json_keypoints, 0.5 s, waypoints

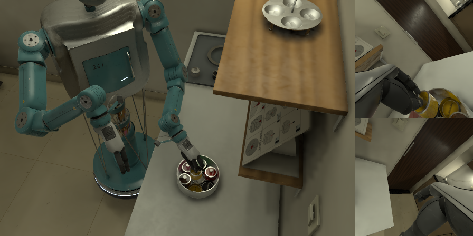R 548 -125 392, 0 0 -100, 100 0 0, 96, tips 15 -12 123, 21 106 124, 4 106 125. L 584 153 135, 33 10 -94, -91 -25 -34, 7, tips 15 -34 124, 21 -57 125, 4 -57 125. Base. Camera 1162 -214 1319, -56 28 -78, 47 88 -2
{"right": {"points": [547.5, -124.9, 511.9, 489.5, -125.0, 391.8, 605.5, -125.0, 391.9], "thumb": [15.0, -12.0, 123.1], "index": [21.2, 105.6, 124.3], "middle": [4.0, 106.3, 125.3]}, "left": {"points": [544.6, 141.1, 247.7, 571.8, 149.5, 130.3, 596.6, 156.4, 139.8], "thumb": [15.2, -34.4, 123.9], "index": [20.6, -56.6, 125.1], "middle": [3.6, -56.9, 125.5]}, "base": [0.0, 0.0, 0.000]}

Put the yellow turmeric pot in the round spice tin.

{"right": {"points": [547.4, -125.2, 511.7, 489.4, -125.2, 391.7, 605.4, -125.2, 391.7]}, "left": {"points": [574.6, 124.5, 236.1, 605.0, 131.4, 119.7, 623.3, 135.7, 126.5], "thumb": [15.6, -46.4, 119.9], "index": [20.5, -49.8, 122.8], "middle": [4.1, -52.3, 123.5]}, "base": [-0.1, 0.0, 0.000]}
